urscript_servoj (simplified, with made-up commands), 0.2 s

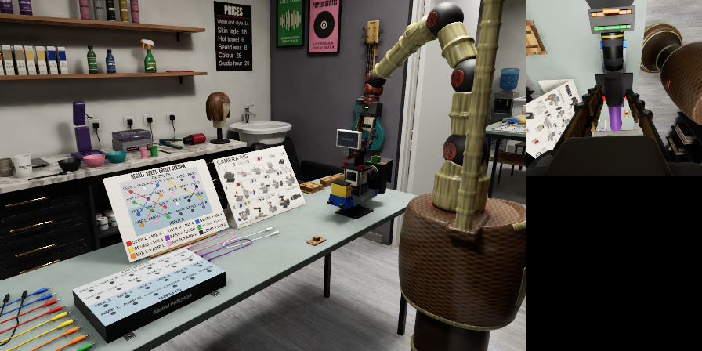R joints 32 3 24 97 15 63 57, 478 -208 309, 3 25 -97, -99 12 0, 47. Torso joints 238. Base. Camera -240 1340 629, 61 -74 -27, -77 -64 -1
servoj([0.5659, 0.0438, 0.4247, 1.6877, 0.2576, 1.1053, 0.9918])
rq_move(165)
set_torso([0.238])
set_base([0.000, 0.000, 0.0000])

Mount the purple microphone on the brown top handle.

servoj([0.5696, 0.0398, 0.4159, 1.6825, 0.2548, 1.1236, 0.9934])
set_base([0.000, 0.000, -0.0002])
